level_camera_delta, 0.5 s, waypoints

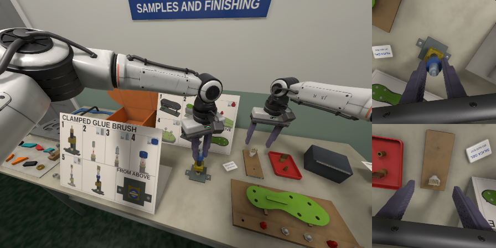R 328 407 406, 0 100 0, -97 0 25, 77. L 53 373 307, 0 100 0, -93 0 -38, 30. Base. Camera 511, 0 60 80, 100 0 0

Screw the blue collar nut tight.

R500500500 L500501500500632500470 B500500500
